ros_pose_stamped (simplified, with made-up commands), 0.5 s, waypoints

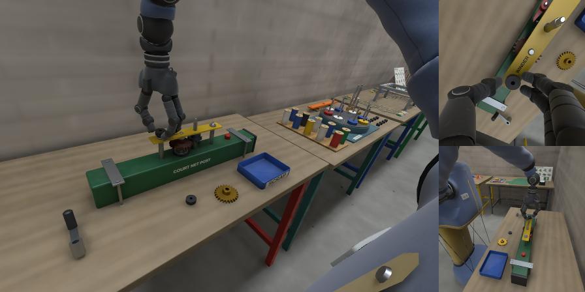R 678 -52 183, 0 0 -100, -86 -50 0, 36, tips 0 -30 177, 15 28 178, -15 28 178. Camera 152 163 472, 65 -56 -51, -60 -79 11
pose: {position: {x: 0.6782, y: -0.0519, z: 0.1831}, orientation: {x: -0.867, y: 0.498, z: -0.001, w: 0.001}}
gripper: {position: 0.0358}
thumb: {thumb_x: 0.0000, thumb_y: -0.0300, thumb_z: 0.1766}
index: {index_x: 0.0152, index_y: 0.0285, index_z: 0.1784}
middle: {middle_x: -0.0152, middle_y: 0.0282, middle_z: 0.1779}

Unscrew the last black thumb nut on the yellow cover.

pose: {position: {x: 0.6789, y: -0.0537, z: 0.1825}, orientation: {x: -0.523, y: 0.853, z: -0.001, w: 0.000}}
gripper: {position: 0.0356}
thumb: {thumb_x: 0.0000, thumb_y: -0.0304, thumb_z: 0.1766}
index: {index_x: 0.0152, index_y: 0.0286, index_z: 0.1783}
middle: {middle_x: -0.0152, middle_y: 0.0277, middle_z: 0.1779}
